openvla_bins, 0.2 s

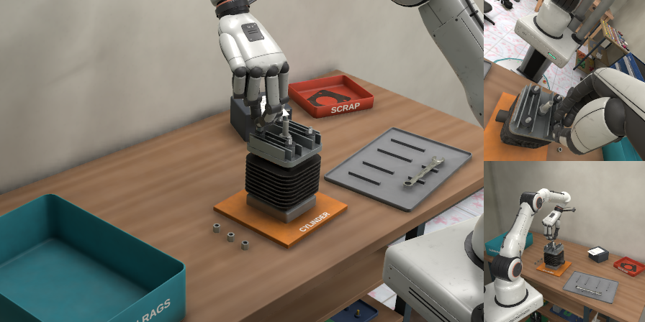R 37 -92 1561, -3 87 49, 53 43 -73, 11, tips 21 50 177, 33 82 178, 9 82 178, -14 61 80, -31 59 72. Base. Camera 904, 2 -87 -49

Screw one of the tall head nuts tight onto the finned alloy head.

127 128 127 129 69 95 24 128 128 128 128 128 128 128 128 128 128 128 132 128 127 132 128 128 128
